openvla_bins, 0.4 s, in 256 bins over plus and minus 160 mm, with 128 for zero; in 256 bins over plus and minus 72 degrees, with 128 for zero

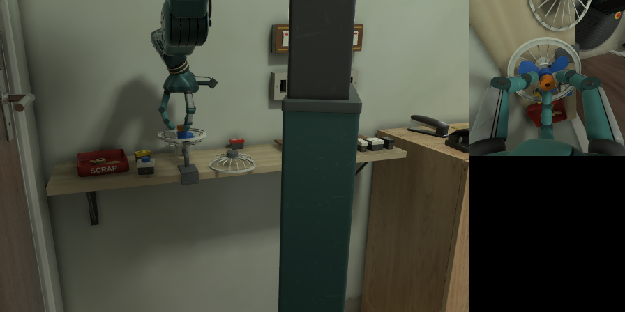R -153 -90 1192, -1 99 16, -44 14 -89, 35, tips 0 -26 153, 23 13 153, -22 13 153. Base. Camera 365, -1 -96 -28

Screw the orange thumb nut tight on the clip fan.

128 128 128 128 128 128 16 128 135 128 121 124 128 134 124 128 128 128 128
